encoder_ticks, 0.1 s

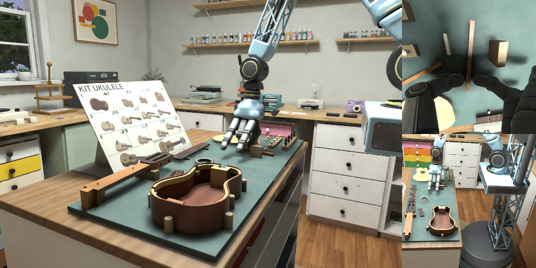R joints 21 31 12 132 -4 19 -89, 517 -59 34, 2 9 -100, 13 99 9, 17, tips 0 -21 158, 30 125 157, 0 19 160, -30 123 158. Torso joints 539. Base. Camera 197 908 307, 46 -86 -22, -88 -47 1
2288,2403,2190,3545,1997,2259,1041,17,0,-21,158,30,125,157,0,19,160,-30,123,158,539,0,0,2048

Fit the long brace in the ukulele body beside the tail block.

2285,2404,2188,3546,1996,2256,1043,17,0,-22,158,30,125,156,0,19,160,-30,124,157,539,0,0,2048
